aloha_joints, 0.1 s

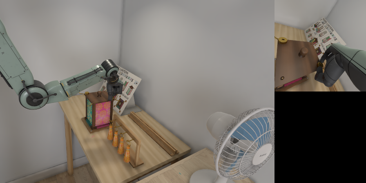R joints -12 15 96 26 -81 -41, 596 222 191, 2 3 -100, 55 83 4, 7, tips 22 37 128, 24 74 130, 8 53 77, -14 50 68. Torso joints 799. Base. Camera 340 -715 660, 37 84 -39, 93 -36 10
[-0.217, 0.254, 1.683, 0.461, -1.422, -0.713, 0.07, 0.022, 0.037, 0.128, 0.024, 0.074, 0.130, 0.008, 0.053, 0.077, -0.014, 0.050, 0.068, 0.799, 0.000, 0.000, 0.000]

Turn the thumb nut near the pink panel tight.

[-0.282, 0.185, 1.776, 0.258, -1.319, -0.388, 0.00, 0.022, 0.039, 0.127, 0.025, 0.068, 0.128, 0.008, 0.054, 0.075, -0.014, 0.052, 0.067, 0.799, 0.000, 0.000, 0.000]
